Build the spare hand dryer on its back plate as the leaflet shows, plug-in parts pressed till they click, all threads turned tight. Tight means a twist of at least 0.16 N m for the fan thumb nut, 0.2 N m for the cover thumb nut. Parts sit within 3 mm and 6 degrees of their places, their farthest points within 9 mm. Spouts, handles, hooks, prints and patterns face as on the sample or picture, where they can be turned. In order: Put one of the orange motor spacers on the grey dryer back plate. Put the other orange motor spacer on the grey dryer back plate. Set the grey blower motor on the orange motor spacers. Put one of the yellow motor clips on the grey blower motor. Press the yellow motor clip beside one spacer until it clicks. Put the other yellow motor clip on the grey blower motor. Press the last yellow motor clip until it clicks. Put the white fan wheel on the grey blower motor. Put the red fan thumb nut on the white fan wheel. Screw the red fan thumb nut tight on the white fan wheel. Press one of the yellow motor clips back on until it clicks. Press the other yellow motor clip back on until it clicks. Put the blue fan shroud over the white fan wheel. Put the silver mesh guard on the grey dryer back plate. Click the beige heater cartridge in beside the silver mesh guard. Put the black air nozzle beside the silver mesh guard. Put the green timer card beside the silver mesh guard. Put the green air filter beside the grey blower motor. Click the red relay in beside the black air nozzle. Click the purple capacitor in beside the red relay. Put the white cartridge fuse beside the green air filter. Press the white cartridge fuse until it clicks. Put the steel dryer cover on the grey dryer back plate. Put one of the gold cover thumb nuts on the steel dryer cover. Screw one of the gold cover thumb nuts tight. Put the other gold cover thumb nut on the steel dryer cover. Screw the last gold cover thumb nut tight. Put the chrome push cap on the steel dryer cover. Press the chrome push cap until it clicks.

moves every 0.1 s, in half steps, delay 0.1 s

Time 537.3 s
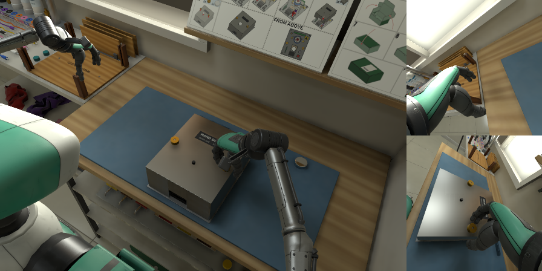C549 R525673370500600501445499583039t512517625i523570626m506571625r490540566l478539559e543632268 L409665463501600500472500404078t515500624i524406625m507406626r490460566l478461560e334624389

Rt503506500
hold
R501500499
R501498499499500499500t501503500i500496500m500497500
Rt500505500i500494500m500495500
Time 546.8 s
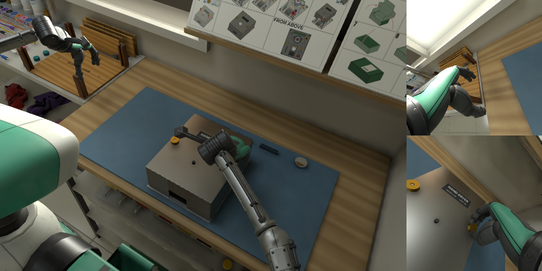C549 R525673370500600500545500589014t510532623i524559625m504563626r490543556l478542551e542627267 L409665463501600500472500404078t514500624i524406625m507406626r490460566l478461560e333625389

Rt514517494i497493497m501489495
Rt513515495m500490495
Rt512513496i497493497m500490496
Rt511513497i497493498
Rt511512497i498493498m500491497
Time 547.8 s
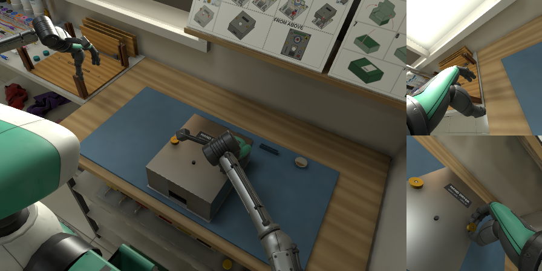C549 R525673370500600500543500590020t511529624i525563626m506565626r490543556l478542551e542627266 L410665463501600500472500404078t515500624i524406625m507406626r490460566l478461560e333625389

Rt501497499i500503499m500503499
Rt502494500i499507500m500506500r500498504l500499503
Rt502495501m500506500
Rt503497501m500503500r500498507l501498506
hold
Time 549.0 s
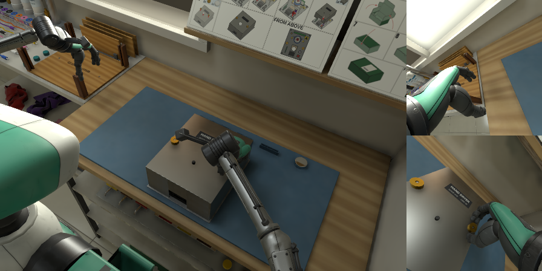C549 R525673370500600500543500590033t515523624i524571625m506571625r490541565l478539559e542627266 L409665463501600500472500404078t515500624i524406625m507406626r490460566l478461560e333625389

R513472505500498500500i500511500e497486497
R536470512
R563480523499498501500
R585500532499498501500
R597518538500496500500
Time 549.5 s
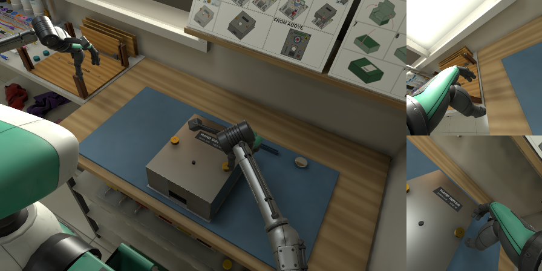C549 R537668374500600499542501591055t514512624i524582625m506582625r490541566l478539559e541626268 L409664463501600500472500404078t515500624i524406625m507406626r490460566l478461560e333625389

R601524539
R599528538501498499500
R598534537501496499500e500504538
R595542536
R594546535501498499500
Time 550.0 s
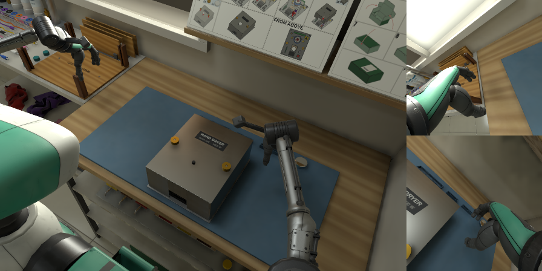C549 R563676384500600499539501592055t514512624i524582625m506582625r490541566l478539559e542628278 L409665463501600500472500404078t515500624i524406625m507406626r490460566l478461560e333625389

R591552535500498500500
R590556533
R584556533501498499500
R578552530501496499500
R564542524
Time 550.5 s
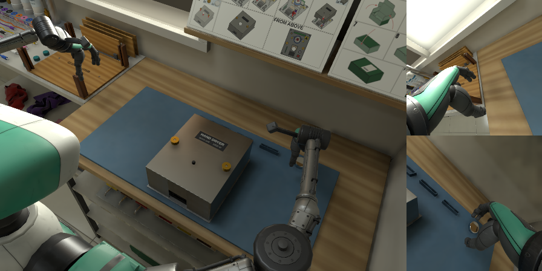C549 R586690392499600499537501593055t514512624i524582625m506582625r490541566l478539559e540636295 L410665463501600500472500404078t515500624i524406625m507406626r490460566l478461560e333625389

R543530517
R522516509
R508506503
hold
hold
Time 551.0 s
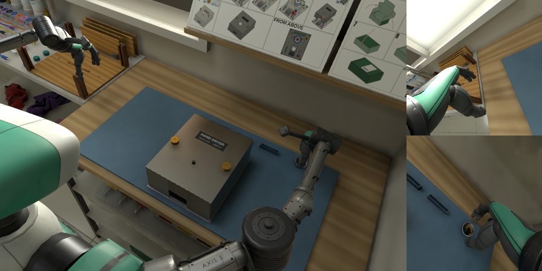C549 R592694395500600500536501593055t514512624i524582625m506582625r490541566l478539559e538640303 L409664463501600500472500404078t514500624i524406625m507406626r490460566l478461560e333625389

hold
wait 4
R500506500
R503512500
R503520500
R503522500501500499500
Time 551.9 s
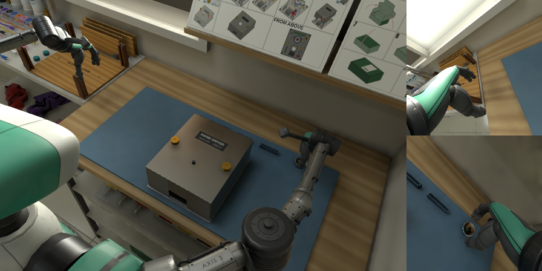C549 R592696395500600500536501593055t514512624i524582625m506582625r490541566l478539559e538641303 L409665463501600500472500404078t515500624i524406625m507406626r490460566l478461560e333625389

R500520500
R500516500
hold
hold
hold
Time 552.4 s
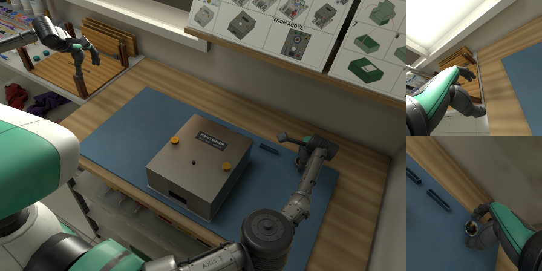C549 R592700395500600500536500593055t514512624i524582625m506582625r490541566l478539559e538643303 L409665463501600500472500404078t515500624i524406625m507406626r490460566l478461560e333625389

Rt501507500i500495500m500495500
hold
Ri500495500m500495500
Rt500504500i500495500m500495500
Rt500503500i500495500m500495500
Rt500503500i500495500m500495500
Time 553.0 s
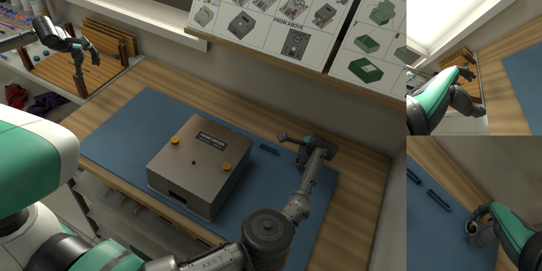C549 R592700395500600500536500593040t515520624i524575625m506575625r490541566l478539559e538643303 L409665463501600500472500404078t515500624i524406625m507406626r490460566l478461560e333625389

Rt500504500i500495500m500495500
Rt499500500i500499500m501500500
Rt500506499i500498499m500498499r500500499
Rt501512498i499496499m500496499r500500497l501500498
Rt502515497i499494499m500493498
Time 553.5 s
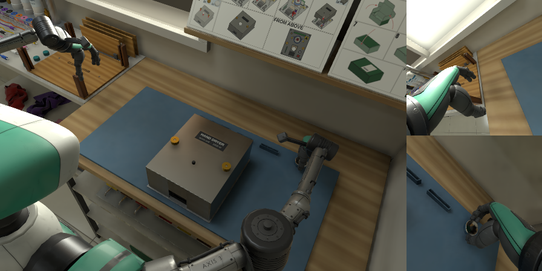C549 R592700395500600500536500593037t515521624i524573625m506573625r490541565l479539559e538643303 L409665463501600500472500404078t515500624i524406625m507406626r490460566l478461560e333625389

Rr500500497l501500497
Rt501514497i499492499m500492498r500500497
Rl500500498
Rr500500497l500500498
Rl500500498
hold
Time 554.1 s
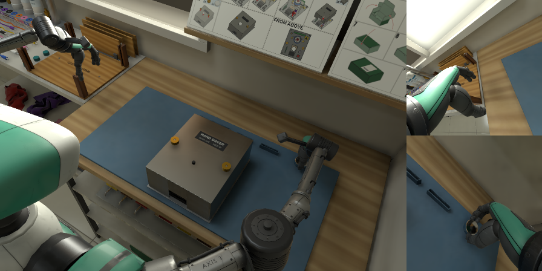C549 R592700395500600500536500593035t516522624i523572626m506572625r490540560l479540554e538643303 L409665463501600500472500404078t515500624i524406625m507406626r490460566l478461560e333625389

R500492500r500501497l500501498
R500480500
R487462495500498500500e506472483
R463446491500494500500r499501499l500501498
R438438484500490500500
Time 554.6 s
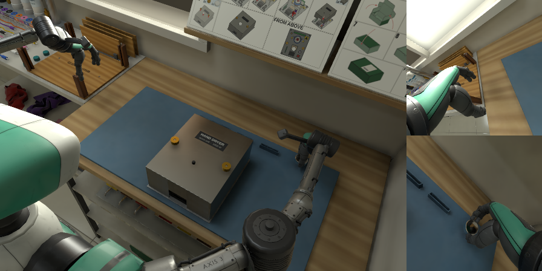C549 R589693394500600500535500594035t516522624i523572626m506572625r490541557l478541552e539638299 L410665463501600500472500404078t515500624i524406625m507406626r490460566l478461560e333625389

R420438479500486500500
R411438476499486501500r500501499
R407438478499484501500
R406440476499484501500e504470452
R404444478500484503500
